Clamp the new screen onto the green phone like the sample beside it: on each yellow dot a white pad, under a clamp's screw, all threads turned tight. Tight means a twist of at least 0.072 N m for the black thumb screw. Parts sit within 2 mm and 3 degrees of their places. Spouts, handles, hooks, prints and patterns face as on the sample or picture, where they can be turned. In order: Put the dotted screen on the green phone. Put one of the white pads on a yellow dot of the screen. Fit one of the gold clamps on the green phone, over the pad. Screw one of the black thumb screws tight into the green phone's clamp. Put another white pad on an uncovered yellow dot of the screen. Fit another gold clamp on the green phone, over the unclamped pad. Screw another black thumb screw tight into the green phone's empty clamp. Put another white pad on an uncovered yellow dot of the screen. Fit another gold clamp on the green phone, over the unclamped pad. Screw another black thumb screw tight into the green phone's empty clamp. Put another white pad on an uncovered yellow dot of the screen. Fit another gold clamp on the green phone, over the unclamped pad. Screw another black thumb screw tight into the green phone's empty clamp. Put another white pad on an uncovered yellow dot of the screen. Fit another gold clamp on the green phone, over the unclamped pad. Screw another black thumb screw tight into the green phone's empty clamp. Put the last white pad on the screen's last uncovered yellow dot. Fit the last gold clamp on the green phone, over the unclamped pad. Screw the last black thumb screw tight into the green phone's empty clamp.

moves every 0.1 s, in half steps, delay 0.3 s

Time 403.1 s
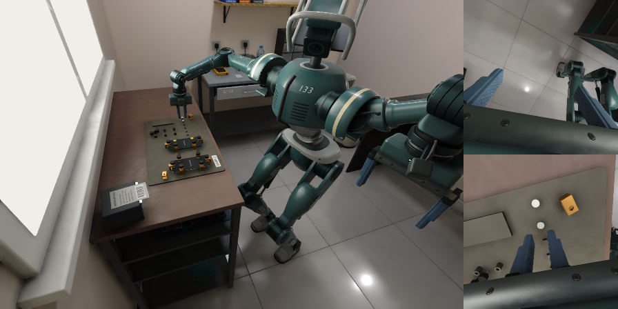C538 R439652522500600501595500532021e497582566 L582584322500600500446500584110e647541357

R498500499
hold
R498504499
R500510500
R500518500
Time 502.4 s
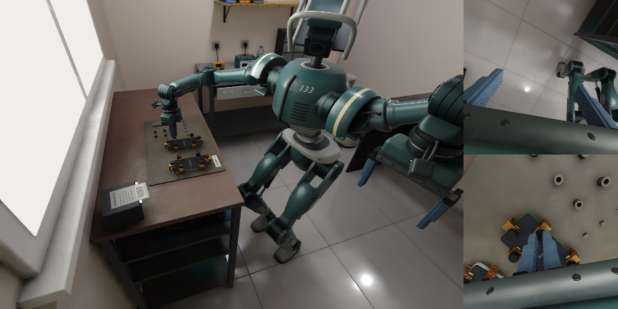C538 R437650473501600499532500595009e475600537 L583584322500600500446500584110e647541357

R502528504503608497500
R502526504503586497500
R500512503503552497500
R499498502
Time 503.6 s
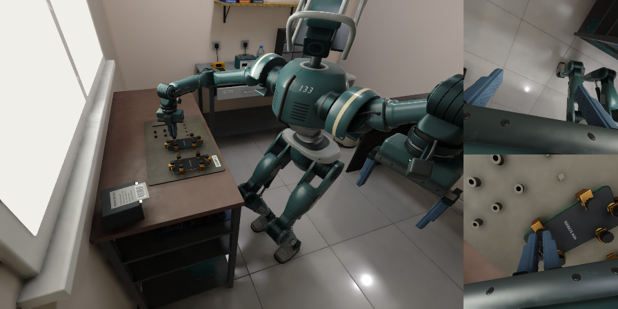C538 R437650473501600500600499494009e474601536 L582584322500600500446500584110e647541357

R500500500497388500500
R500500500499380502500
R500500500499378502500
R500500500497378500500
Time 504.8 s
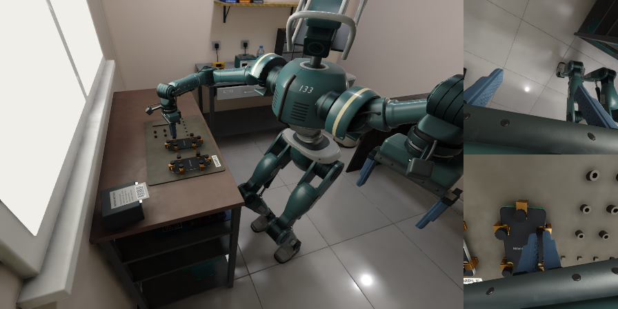C538 R437649473502600501436501577009e474599537 L582584322500600500446500584110e647541357

R499500502497378500500
R500500500499378502500
R500500500499376502500
R500500500497376500500
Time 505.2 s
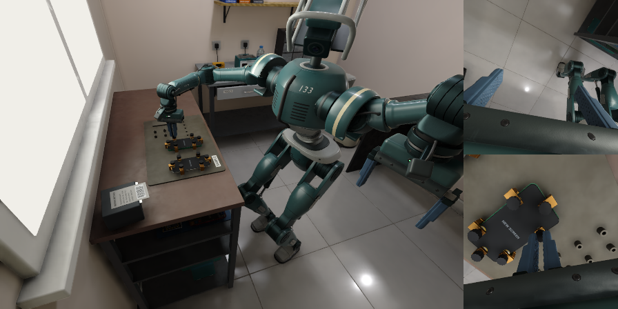C538 R437649473502600500400502500009e474597537 L582584322500600500446500584110e647541357

R500502500497376500500
R500502500497378500500
R500500500497376500500
R500498500497376500500
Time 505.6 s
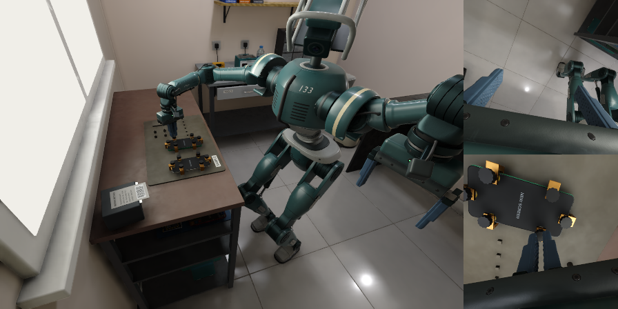C538 R437649473502600500438501421009e473596537 L582584322500600500446500584110e647541357

R500500500497382500500
R500500500499396502500
R500502500499416502500
R503514503500450500500
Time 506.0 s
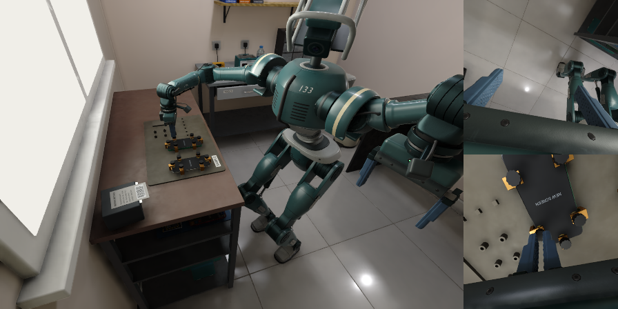C538 R437649473502600500523499403009e473596537 L582584322500600500446500584110e647541357

R505528504
R503532505
R505542507501506498500
R505544507501532496500
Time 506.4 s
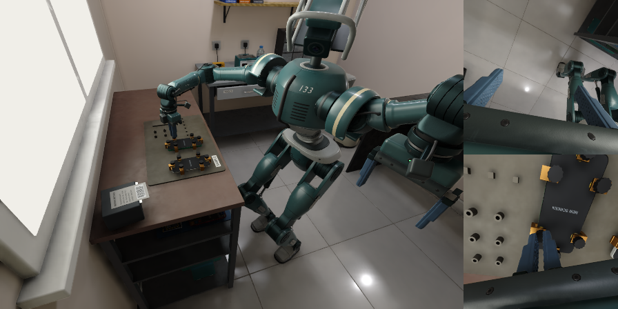C538 R437650473502600500567499426009e473596537 L582584322500600500446500584110e647541357

R505544507502566494500e503508503
R505544507504596493500e503508503
R505544507505614494500
R505544507505624494500
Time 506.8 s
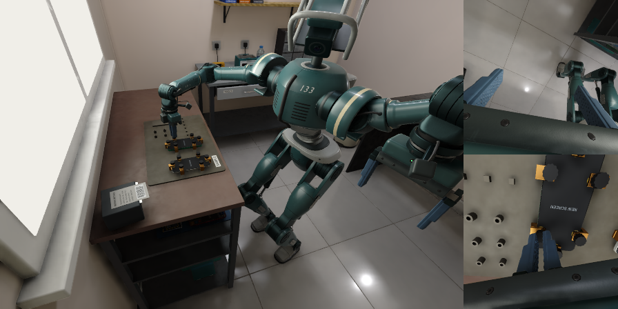C538 R437650473500600499555499417009e474596538 L583584322500600500446499584110e647541357

R505544507502626494500
R505544507502624494500
R505544507504624493500
R505544507505624494500
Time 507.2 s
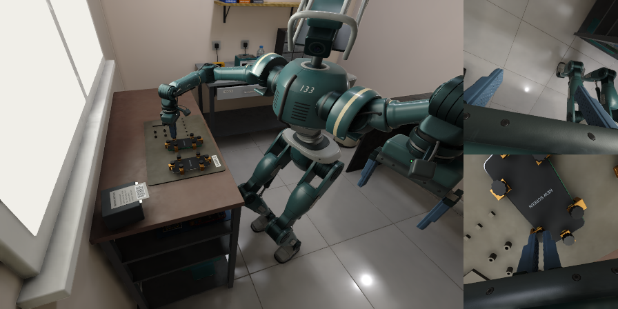C538 R437650473500600500477500403009e474596538 L583584322500600500446499584110e647541357

R505544507504626495500
R505544507504626495500
R505544507505624494500
R505544507505626494500
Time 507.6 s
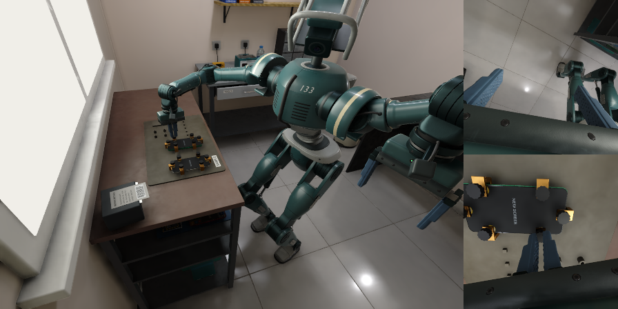C538 R437650473500600500410500457009e474597538 L583584322500600500446499584110e647541357

R505544507505626494500
R505544507505626494500
R505544507505624494500e503510500
R505544507505626494500
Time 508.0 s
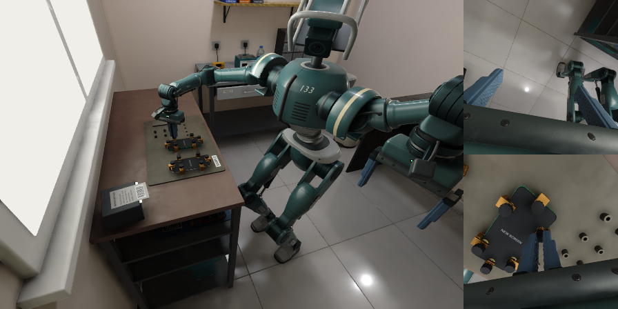C538 R437650473500600499410501544009e474598538 L583584322500600500446499584110e647541357

R505544507505626494500
R505544507505626494500
R505544507505626494500
R505544507505624494500
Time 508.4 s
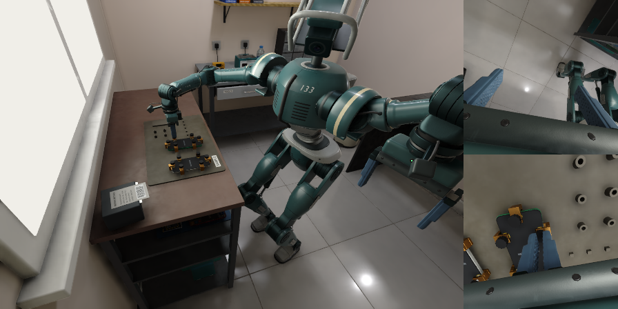C538 R437650473501600499477501597009e475599538 L583584322500600500446499584110e647541357

R505546507505626494500
R505546507505626494500
R505546507505624494500
R505546507505608494500
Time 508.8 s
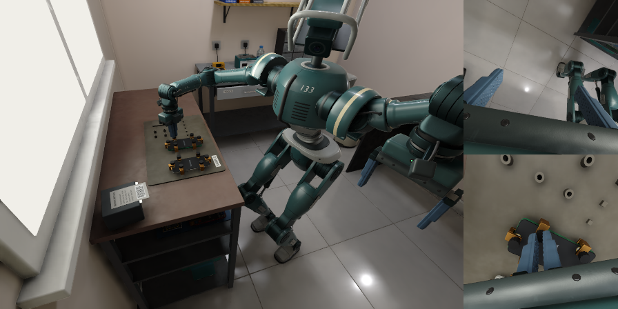C538 R437650473500600499562501579009e475600537 L583584322500600500446499584110e647541357

R505546507505588494500
R505546507505552494500
R505546507505522494500
hold
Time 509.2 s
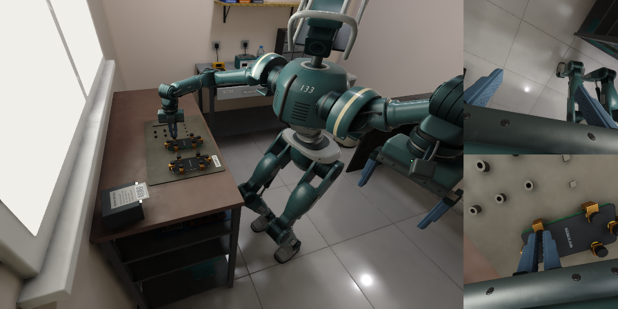C538 R437650473500600499600500510009e475602537 L583584322500600500446499584110e647541357

hold
R502520501
R501498498
R503482497
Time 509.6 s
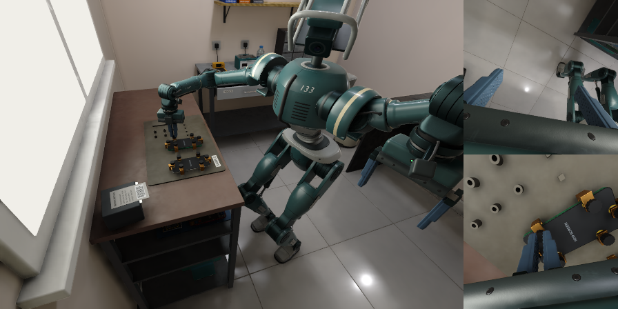C538 R437650473501600499600499495009e475603537 L583584322500600500446499584110e647541357

R507466498500502500500
R517444498
R526426500502502501540
R537418502502500501540
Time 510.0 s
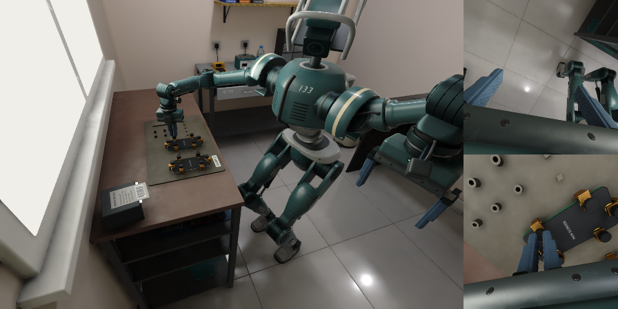C538 R437648473503600501600497494009e474602536 L582584322500600500446500584110e647541357

R543420501500500503540e497464510
R540440499500500503540e499462514
R533464498500500500540e500474510
R521486499501500498540
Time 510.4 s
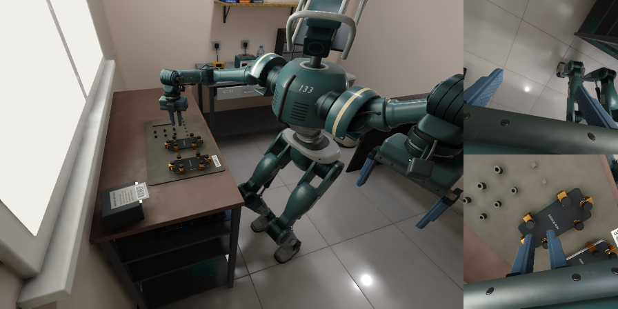C538 R443632473501600501600499494025e474598537 L582584322500600500446500584110e647541357

R512498502501500498540
R504502501500500500540
R500502500500500500540
R498502499500500500536
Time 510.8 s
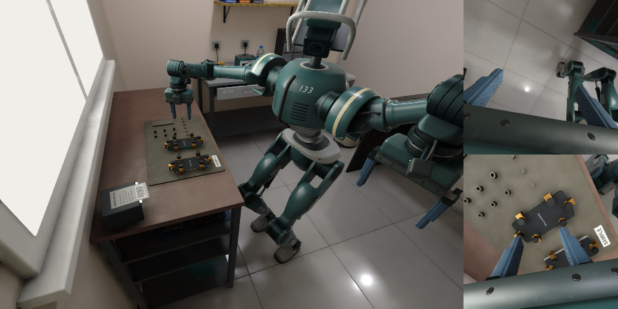C538 R449625472500600501600500493061e474592539 L582584322500600500446500584110e647541357

hold
hold
R500500500
hold
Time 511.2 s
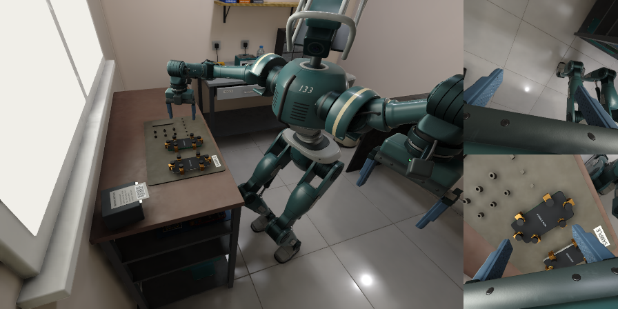C538 R449625472500600501600500493097e474592539 L582584322500600500446500584110e647541357

hold
hold
hold
hold
